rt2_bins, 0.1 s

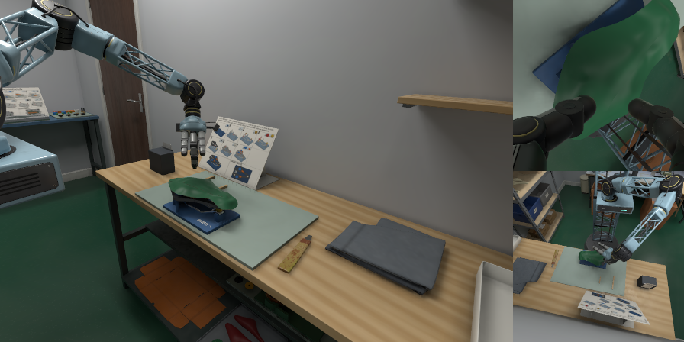R 642 -16 175, -33 -33 -88, -62 -63 47, 34, tips 0 -15 176, 30 125 157, 0 42 178, -30 124 157. Base. Camera -36 -726 514, 79 50 -36, 55 -84 4

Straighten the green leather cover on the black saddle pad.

0 129 123 127 128 128 119 198 128 128 128 128 128 128 128 128 128 128 128 128 128 128 128
